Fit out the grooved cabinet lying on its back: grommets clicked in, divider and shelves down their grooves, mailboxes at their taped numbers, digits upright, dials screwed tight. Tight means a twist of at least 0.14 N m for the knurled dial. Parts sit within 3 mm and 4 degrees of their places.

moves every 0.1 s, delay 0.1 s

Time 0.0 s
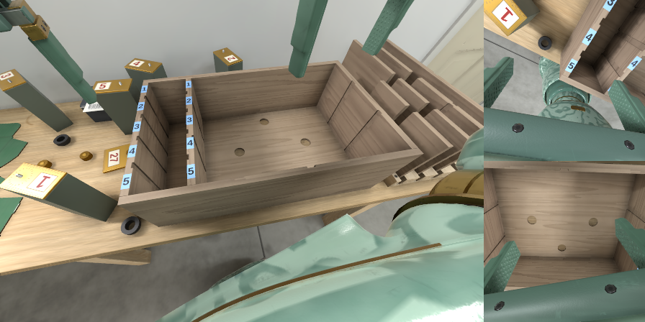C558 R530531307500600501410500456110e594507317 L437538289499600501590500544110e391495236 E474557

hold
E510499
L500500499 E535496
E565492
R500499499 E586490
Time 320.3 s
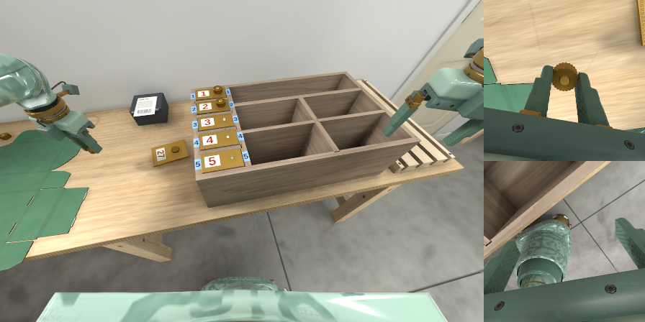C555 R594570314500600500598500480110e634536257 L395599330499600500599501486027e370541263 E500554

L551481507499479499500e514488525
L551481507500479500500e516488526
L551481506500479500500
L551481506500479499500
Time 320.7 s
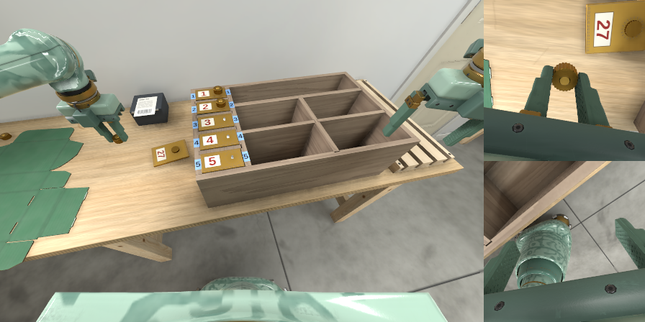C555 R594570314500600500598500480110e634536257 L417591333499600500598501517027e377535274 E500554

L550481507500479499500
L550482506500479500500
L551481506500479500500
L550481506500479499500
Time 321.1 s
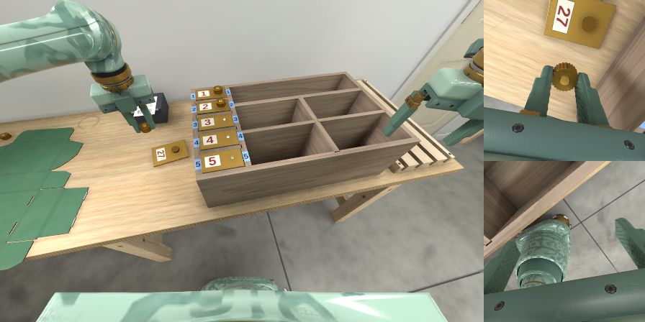C555 R594570314500600500598500480110e634536257 L439583337499600500588501547027e388528286 E500554

L550481507500479499500
L550481507500479500500
L550482506500480500500
L550481506501480499500
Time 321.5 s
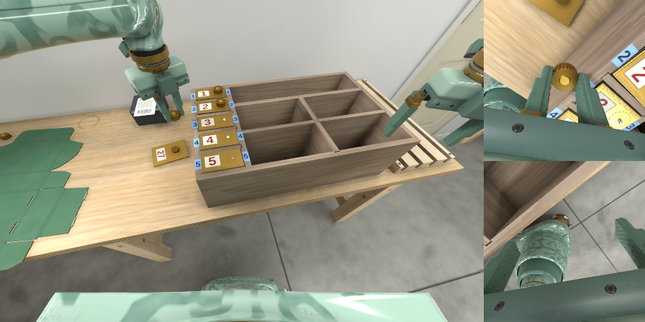C555 R594570314500600500598500480110e634536257 L457577340499600499572501569027e400521293 E500554

L550481506501479499500
L549483506500480500500
L544495505500482500500
L537507504501485500500
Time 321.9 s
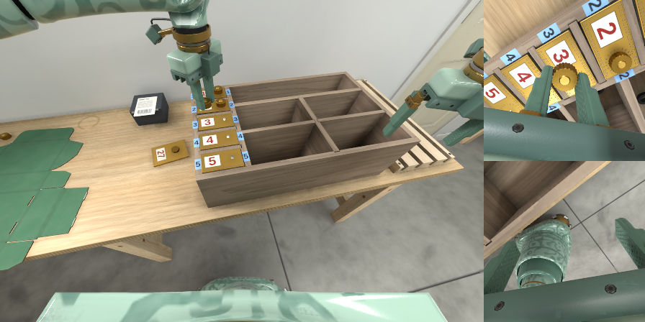C555 R594570314500600500598500480110e634536257 L479570343499600499548501587027e419513299 E500554

L521517502501491499500
L507520501
L500514500
L499505499500500500500
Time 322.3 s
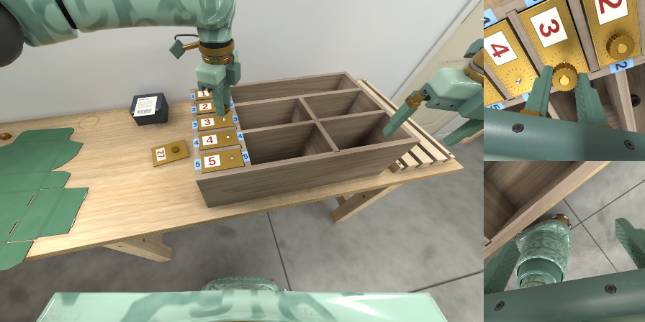C555 R594570314500600500598500480110e634536257 L487577344500600500538500592027e429515302 E500554

hold
hold
L499503500500485500500
L500506500500471500500
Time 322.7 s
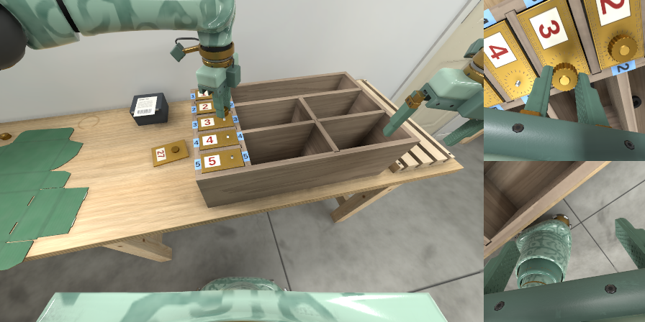C555 R594570314500600500598500480110e634536257 L487577344500600500536500593027e428516302 E500554

Re500500500 L501506499501471500500e508482495
L501505499501478500500e513472491
L500504500501488500500e512479493
L499504500
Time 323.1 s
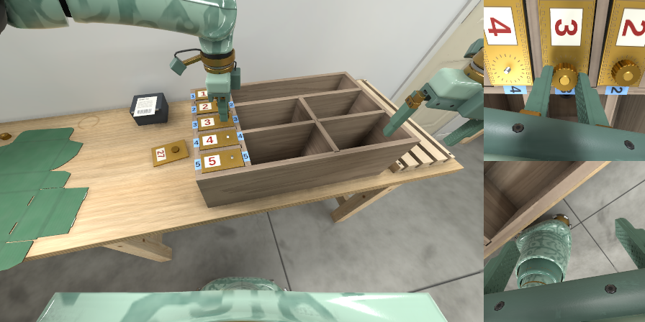C555 R594570314500600500598500480110e634536257 L487580344500600501498499600027e432509300 E500554

L499504500
L499503500500504500500
L500501499500522500500
L499501499500541500500
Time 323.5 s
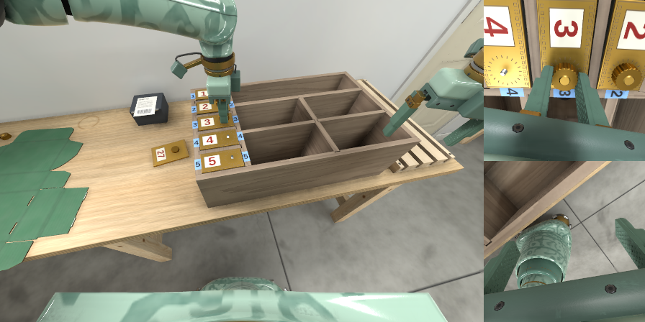C555 R594570314500600500598500480110e634536257 L487582344500600501510499600027e432508300 E500554

L499501499500551500500
L499501499500553500500
L499501499501553500500
L499501499501553500500
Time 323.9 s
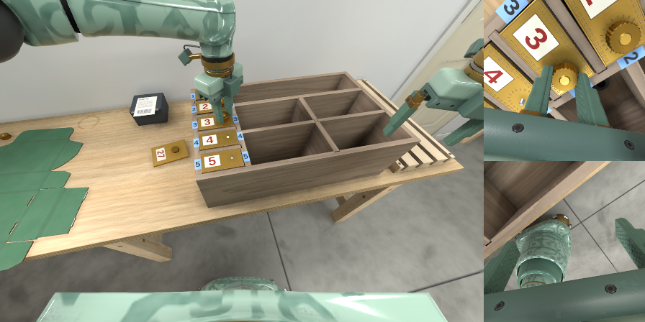C555 R594570314500600500598500480110e634536257 L487582344500600500569500572027e430514302 E500554

L499501500500553500500
L499501500500553500500
L499501500501553500500
L499501500501553501500
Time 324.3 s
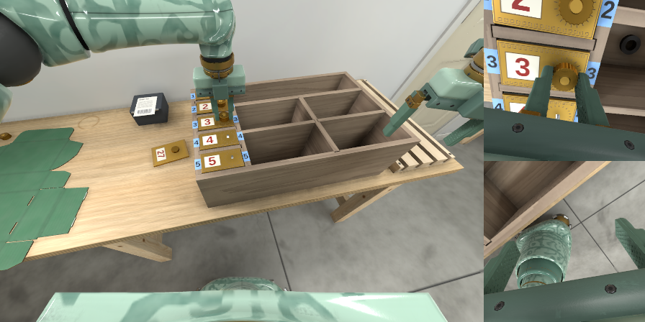C555 R594570314500600500598500480110e634536257 L486582344500600501600500502027e427521303 E500554

L499501500501553501500
L499501500500553500500
L499501500500554500500
L500501500501553501500
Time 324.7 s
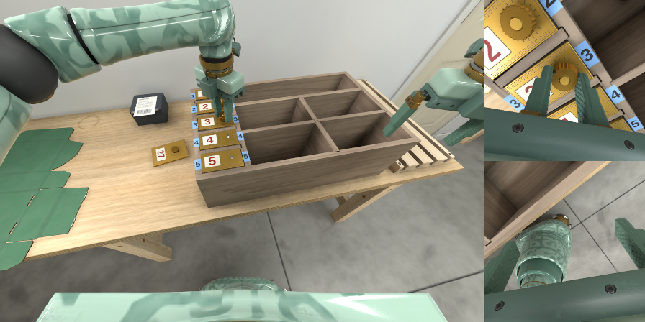C555 R594570314500600500598500480110e634536257 L486582344500600501573500431027e426528304 E500554

L500501500501553501500
L500501500501553500500
L500501500500552500500
L500501500500553500500
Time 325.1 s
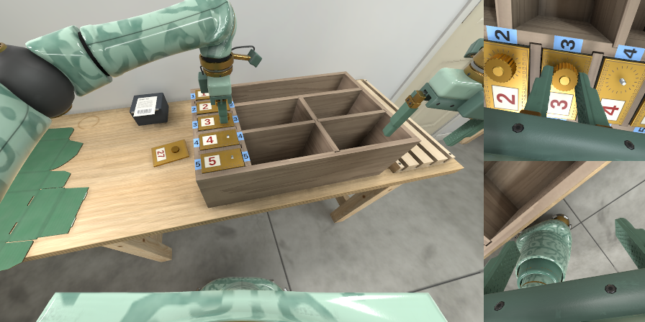C555 R594570314500600500598500480110e634536257 L486582344500600501493501400027e426536305 E500554

L501501499501553500500
L501501499501553500500
L501501499500553500500
L501501498500553500500
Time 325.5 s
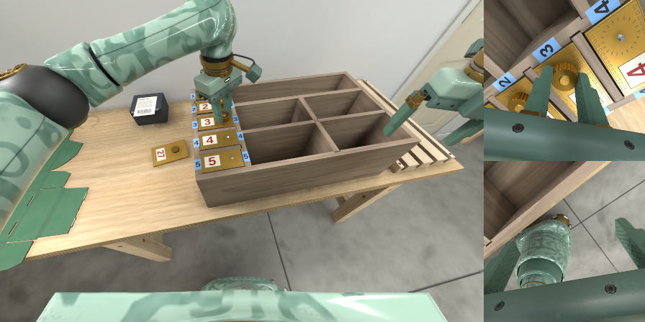C555 R594570314500600500598500480110e634536257 L486582344500600501432500427027e427541305 E500554

L501501498500553500500
L501501498500553499500e506520498
L501501498500553499500
L501501498500553500500e504511499
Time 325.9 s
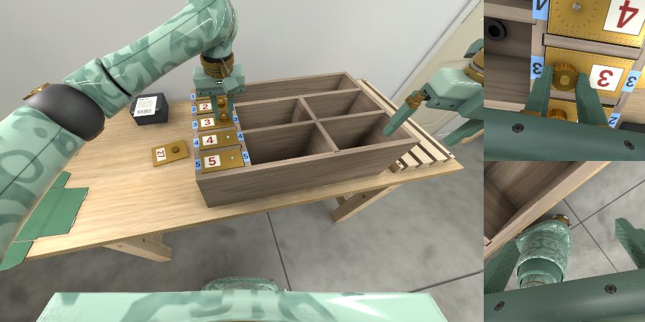C555 R594571314500600500598500480110e634536257 L486582344500600501400500496027e430548305 E500554

L500501498500553500500e500504500
L500501498500553499500e498500500
L500501498500553500500e498500499
L500501497500553500500e499502499
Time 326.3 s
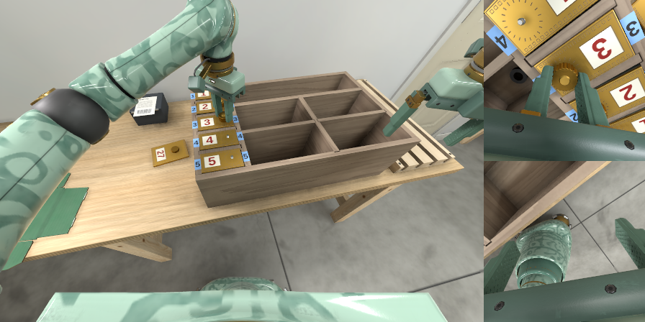C555 R594570314500600500598500480110e634536257 L487582344500600501426499567027e430550305 E500554

L500501498500554500500e500503499
L499502498500553500500
L499501498500553500500
L499502498500549500500
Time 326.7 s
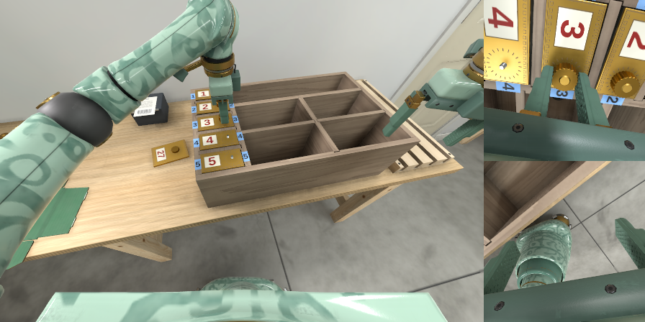C555 R594571314500600500598500480110e634536257 L487582344500600501496499600027e431551305 E500554

L499502498500531500500
L499502498500512500500
hold
hold
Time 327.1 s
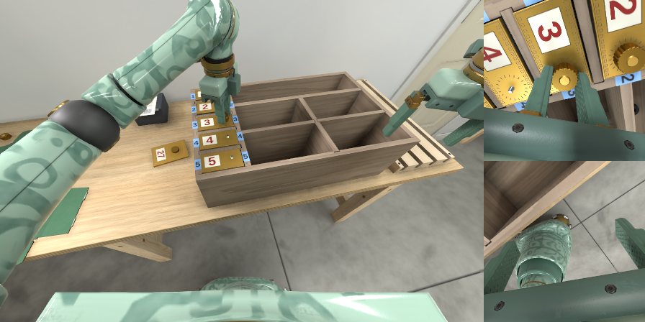C555 R594571314500600500598500480110e634536257 L487582344500600501533499595027e433554304 E500554

L499502499500500500510
hold
L499501499
hold
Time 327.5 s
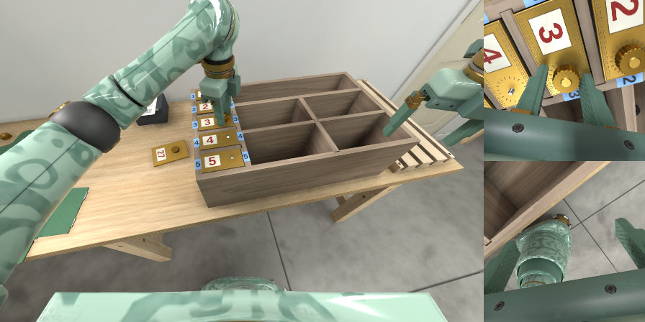C555 R594571314500600500598500480110e634536257 L487583344500600501533499594037e433555304 E500554

L500499499500488500500
L500499499500468500500
L500499500500453500500
L500499500500448500500
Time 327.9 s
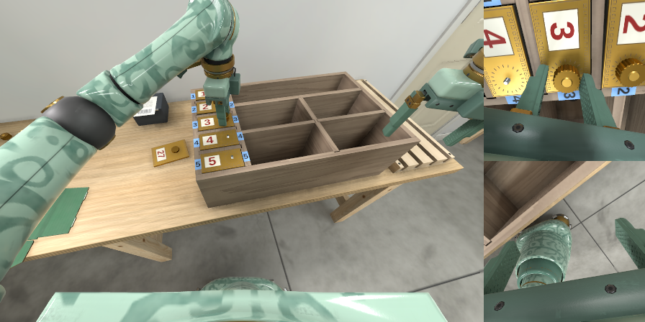C555 R594571314500600500598500480110e634536257 L487583344500600501493499600037e431551305 E500554

L500499500500447500500
L499499500500447499500e494488501
L499499500500448499500
L500500499500448500500
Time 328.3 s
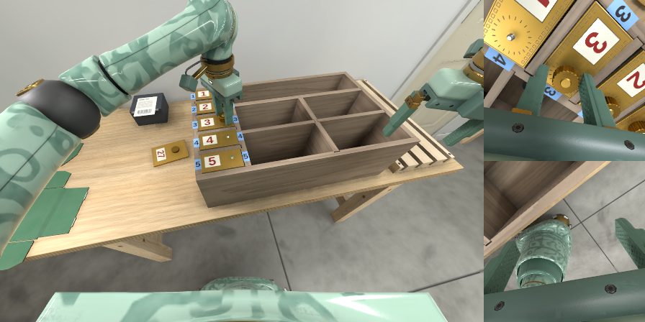C555 R594571314500600500598500480110e634536257 L487583344500600501424499565037e428545305 E500554

L500499499500448500500
L500499500500447500500
L500499500500448499500
L500499500500448499500
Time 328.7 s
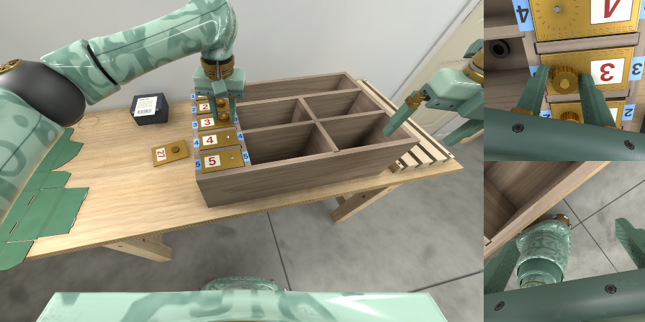C555 R594571314500600500598500480110e634536257 L487583344500600501400500492037e426538305 E500554

L500499499499448500500
L500499499499447500500
L500499500500447500500
L500499500500447500500
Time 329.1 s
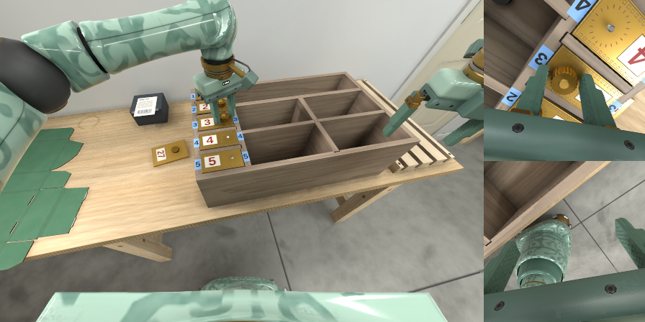C555 R594571314500600500598500480110e634536257 L487583344500600501428500430037e426533305 E500554

L500499499500448499500
L500499499500448499500
L499500500500447500500
L500500500499447500500
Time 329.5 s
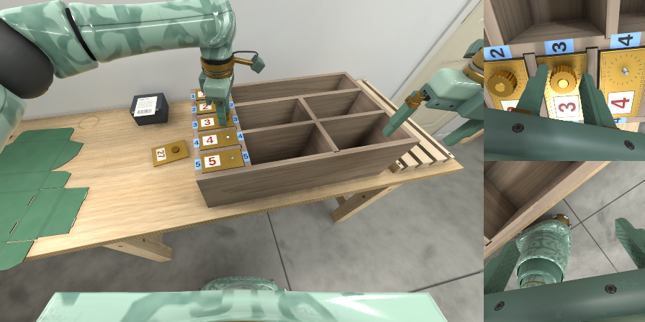C555 R594571314500600500598500480110e634536257 L487583344500600501498501400037e426526304 E500554

L500499499499447499500
L500499499500448500500
L500499499500448500500
L500499500500447500500
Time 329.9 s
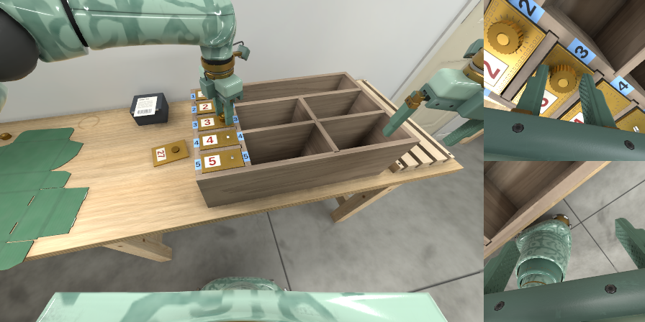C555 R594571314500600500598500480110e634536257 L487583344499600501569501428037e428519303 E500554

L500499500500447499500e507482496
L500499500500447499500
L500499500500447499500
L499499500500448500500e504493498
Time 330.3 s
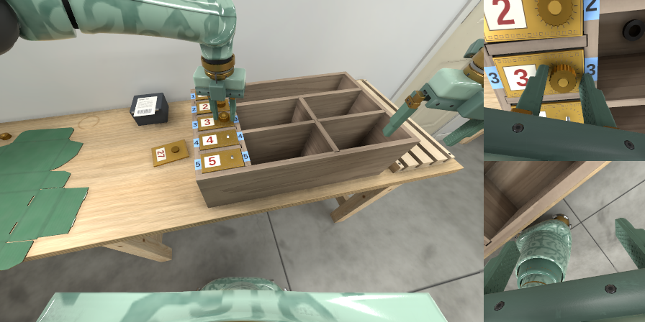C555 R594570314500600500598500480110e634536257 L487583344500600501600500499037e431512301 E500554

L499499499500448500500e500498499
L500500499500448499500e499500500
L500500499500447499500e501497499
L500500499500447499500
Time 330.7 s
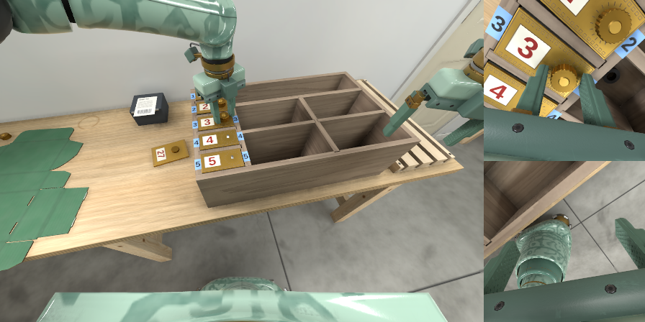C555 R594570314500600500598500480110e634536257 L487583344500600501564499577037e432509300 E500554

L500499500500448500500
L500499500500447500500
L500499500500460499500
L500499499500480499500
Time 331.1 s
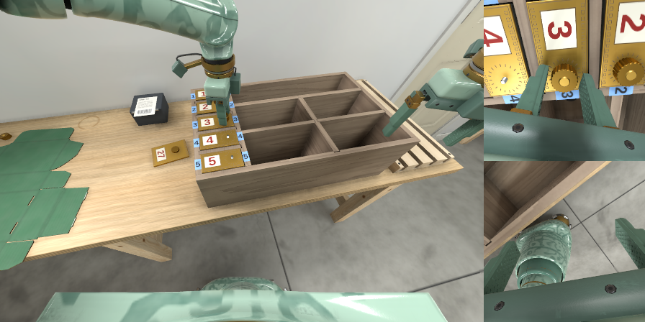C555 R594571314500600500598500480110e634536257 L486583344499600501503499600037e435505299 E500554

hold
hold
hold
L499500500500501500463
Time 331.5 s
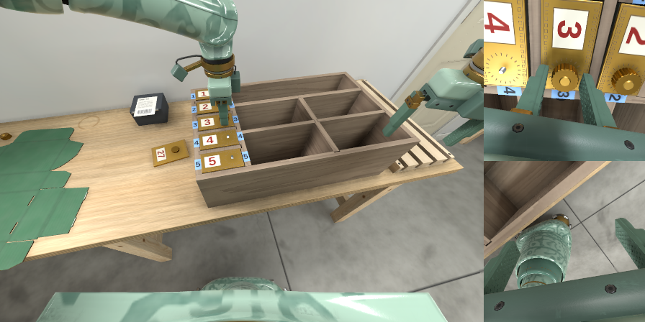C555 R594571314500600500598500480110e634536257 L487583344500600501493499600037e436504298 E500554

hold
hold
hold
L500500499500512500500
L500500499500533501500
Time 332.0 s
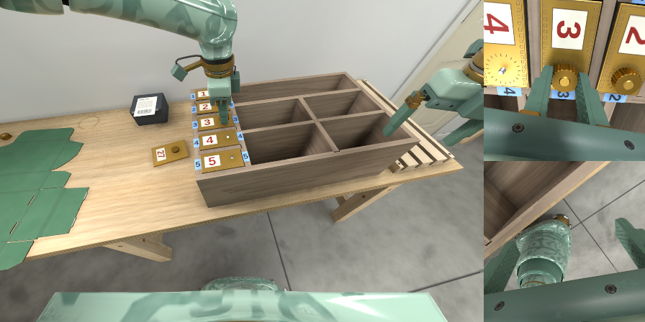C555 R594571314500600500598500480110e634536257 L486583344500600501493499600027e436504298 E500554

L500500499500548501500
L499500500500553500500
L500500500500554500500e491515505
L500500500500553500500
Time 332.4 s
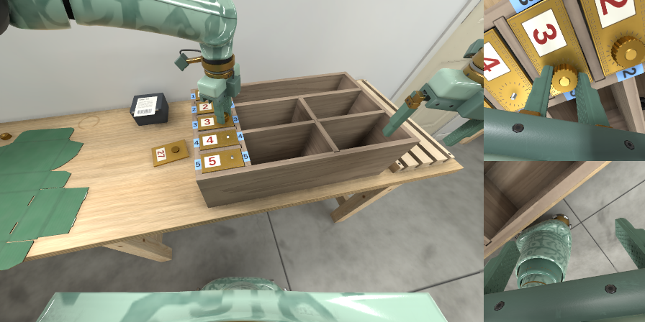C555 R594571314500600500598500480110e634536257 L486583344500600501561499580027e431511301 E500554

L500500499500553500500
L500500499500554500500
L500500500500553500500
L500500500501554501500
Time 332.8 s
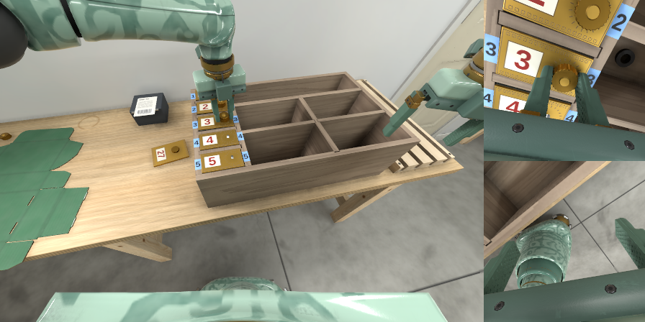C555 R594570314500600500598500480110e634536257 L486583344500600500599500512027e428518303 E500554

L500500500501553500500
L500500499501554500500
L501500499500553501500
L501500499500554501500
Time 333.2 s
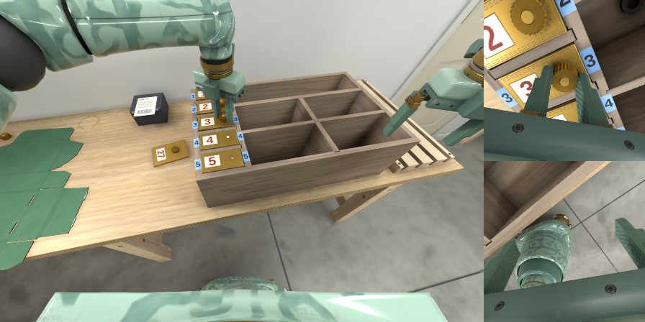C555 R594570314500600500598500480110e634536257 L486583344500600501584500446027e426524304 E500554

L501500500501554500500
L500500500501554500500
L501500499501554500500
L501500499501553500500
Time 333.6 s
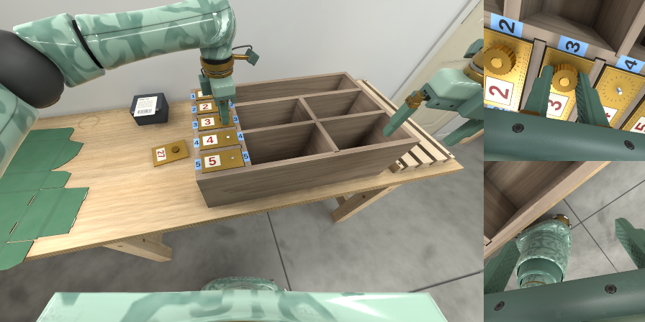C555 R594570314500600500598500480110e634536257 L486583344500600501519501402027e426531305 E500554

L501500499500553500500
L501500499500553500500
L501500498500554500500
L501500498500554499500
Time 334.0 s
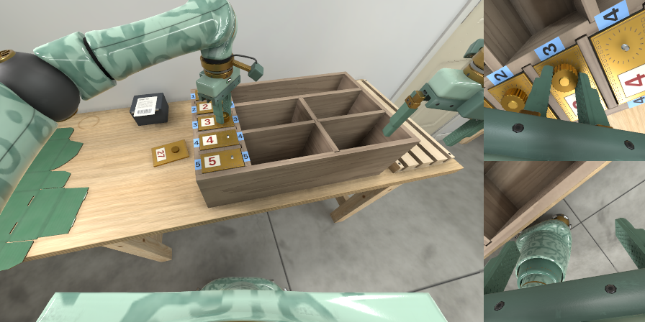C555 R594571314500600500598500480110e634536257 L486583344499600501443500418027e427537305 E500554

L501500498500554499500
L500500498500554500500
L500500498500554500500
L500500498500554499500
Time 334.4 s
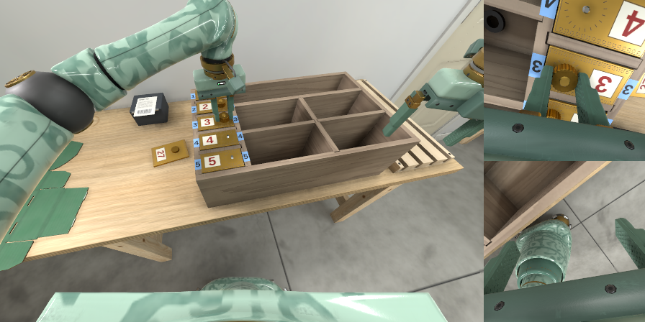C555 R594571314500600500598500480110e634536257 L486583344499600501401500484027e428544305 E500554

L500501498500554499500
L500501498500554500500
L500501498500553500500e503506500
L500501498500553500500e500503500
